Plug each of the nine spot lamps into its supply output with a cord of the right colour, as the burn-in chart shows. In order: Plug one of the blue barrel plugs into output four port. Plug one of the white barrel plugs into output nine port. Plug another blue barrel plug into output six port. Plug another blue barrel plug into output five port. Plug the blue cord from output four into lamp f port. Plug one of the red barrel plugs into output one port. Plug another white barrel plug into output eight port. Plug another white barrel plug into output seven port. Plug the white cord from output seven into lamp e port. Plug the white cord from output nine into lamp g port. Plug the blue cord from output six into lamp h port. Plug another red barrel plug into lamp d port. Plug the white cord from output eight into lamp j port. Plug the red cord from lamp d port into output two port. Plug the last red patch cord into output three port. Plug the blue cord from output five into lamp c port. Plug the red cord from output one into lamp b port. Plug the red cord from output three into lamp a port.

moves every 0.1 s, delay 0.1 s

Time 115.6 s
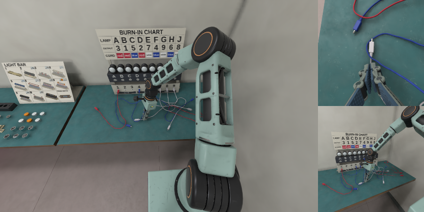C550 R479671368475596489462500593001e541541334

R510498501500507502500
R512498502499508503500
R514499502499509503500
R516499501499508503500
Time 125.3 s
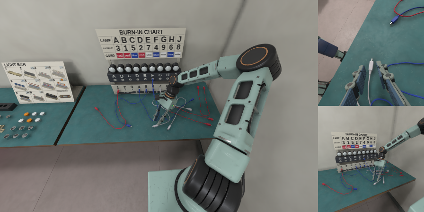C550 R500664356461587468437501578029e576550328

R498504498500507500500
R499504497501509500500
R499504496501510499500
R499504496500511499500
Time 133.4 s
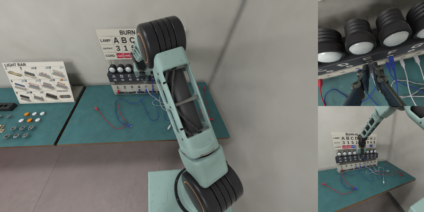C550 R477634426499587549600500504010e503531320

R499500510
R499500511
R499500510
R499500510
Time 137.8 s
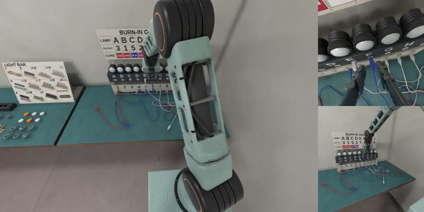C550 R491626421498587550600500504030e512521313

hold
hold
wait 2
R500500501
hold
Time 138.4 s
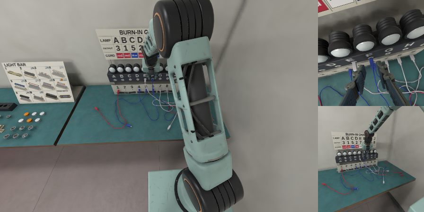C550 R491625422498587550600500504030e512521314

hold
hold
R501504503
R502509505
R502512506
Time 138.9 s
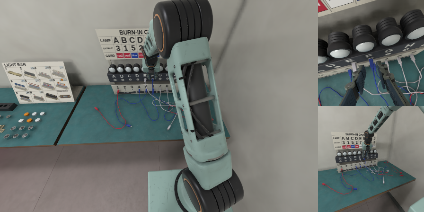C550 R491627423498587550600500504030e512522314

R501511505
R500511505
R500511505
R500510505
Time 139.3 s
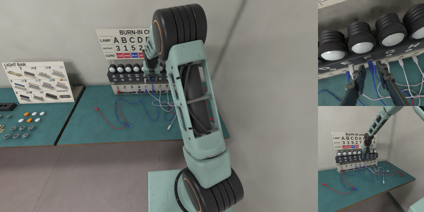C550 R491632425498587550600500504030e511526318

R500508504
R499505503
hold
hold
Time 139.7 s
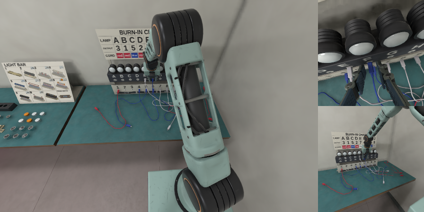C550 R491635427498587550600500504030e511527320

R500500499500500500480
hold
hold
hold
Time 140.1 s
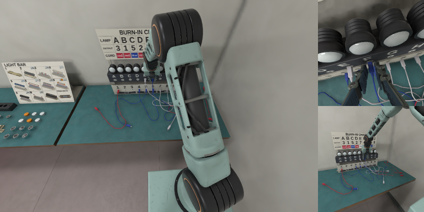C550 R491635426498587550600500504011e511527320

R500500500500500500497
hold
hold
R500500500500500500494
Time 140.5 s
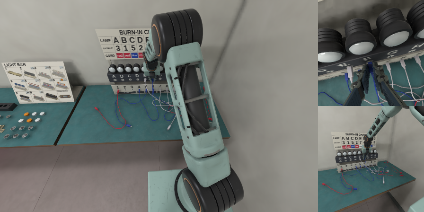C550 R491635426498587550600500504011e511527320

R500500500500500500494
R500500500500500500494
hold
R500500501
R500500503
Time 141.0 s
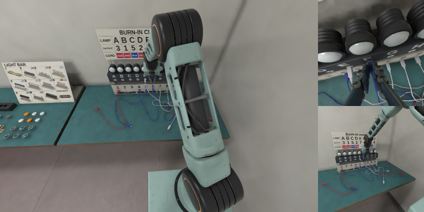C550 R491635426498587550600500504010e511527320

R500500505
R500500506
R500500508
R500500509501500500500
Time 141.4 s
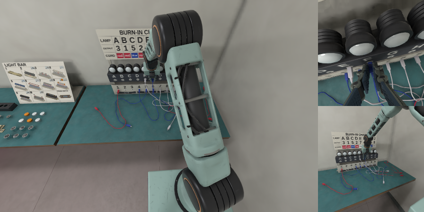C550 R491634427498587549600500504010e511528321

R500500510
R500500512
R500500513
R500501502501500500500
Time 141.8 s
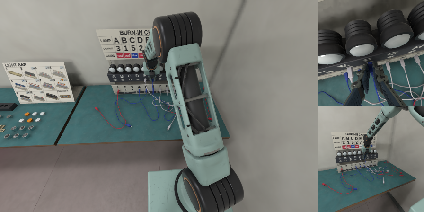C550 R491634428498588547600500504010e511529323

R500501501502500500500
hold
hold
hold
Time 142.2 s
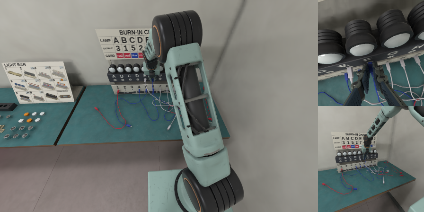C550 R491634427498588548600499504010e511528321

hold
R500500501502500500500
hold
hold
hold
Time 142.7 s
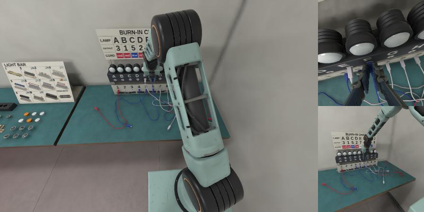C550 R491634427499587549600499504010e510528320

hold
R500500501500500501519
hold
hold
R500500499
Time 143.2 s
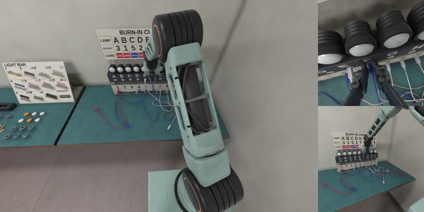C550 R491634427498587549600500504027e511528320

hold
hold
R500496497
R500489492
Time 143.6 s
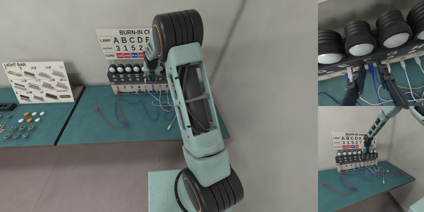C550 R491634427498587549600500504030e511527320

R504484485499503500500
R511482479497508501500
R519488478495515503500
R526499481493521504500
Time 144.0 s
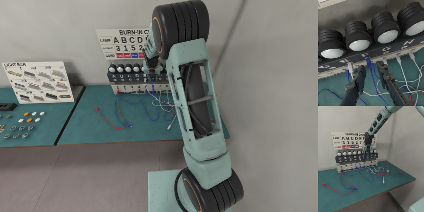C550 R494628420500588547600502496030e512521313

R530509485492525504500
R532512487492526503500
R532513487493527502500
R532513487494528501500
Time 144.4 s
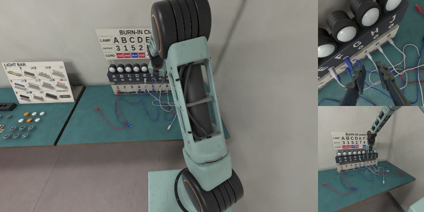C550 R507631413510593535591505460030e510522314

R532514487495528500500
R533513487495528499500
R532513487496527498500
R533513488497528497500
